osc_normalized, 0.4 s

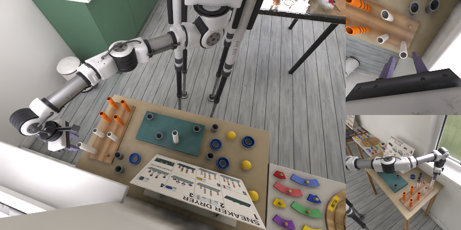R 757 -480 187, 0 1 -100, 87 50 0, 47. Base. Camera 853 -4 815, -41 -13 -90, -19 98 -6

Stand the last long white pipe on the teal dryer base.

[0.003, -0.011, -0.002, 0.000, 0.000, 0.000, 0.15, 0.000, 0.000, 0.000]
